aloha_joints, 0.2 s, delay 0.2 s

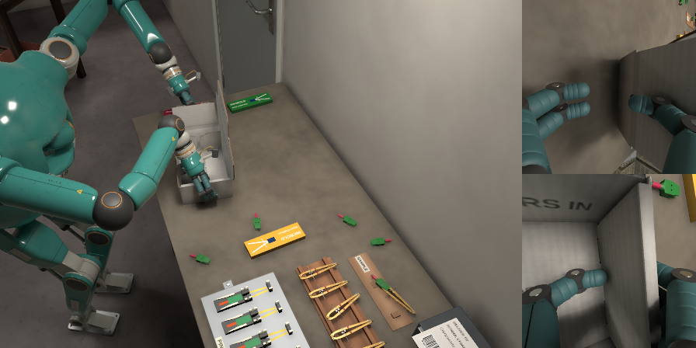R joints 100 31 -69 93 46 -105 149, 577 -40 10, 46 -29 -84, 22 -88 42, 7, tips 0 -11 127, 12 14 132, -12 12 132. L joints 86 108 -77 133 -102 19 -8, 482 250 63, 54 -49 -69, 21 -71 67, 40, tips 0 29 130, 12 -28 131, -12 -28 131. Torso joints 381. Base. Camera 805 -866 986, -7 69 -72, 100 9 -1
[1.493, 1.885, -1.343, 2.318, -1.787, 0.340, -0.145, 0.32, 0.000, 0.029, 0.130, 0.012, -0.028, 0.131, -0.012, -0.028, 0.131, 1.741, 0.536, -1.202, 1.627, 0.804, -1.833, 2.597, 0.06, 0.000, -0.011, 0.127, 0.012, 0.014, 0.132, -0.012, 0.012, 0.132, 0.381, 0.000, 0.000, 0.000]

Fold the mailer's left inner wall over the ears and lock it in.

[1.644, 1.643, -1.364, 2.356, -2.259, 0.623, 0.405, 0.32, 0.000, 0.029, 0.130, 0.012, -0.027, 0.131, -0.012, -0.028, 0.131, 1.745, 0.529, -1.214, 1.621, 0.798, -1.839, 2.592, 0.00, 0.000, 0.003, 0.121, 0.012, -0.007, 0.116, -0.012, -0.006, 0.118, 0.380, 0.000, 0.000, 0.000]
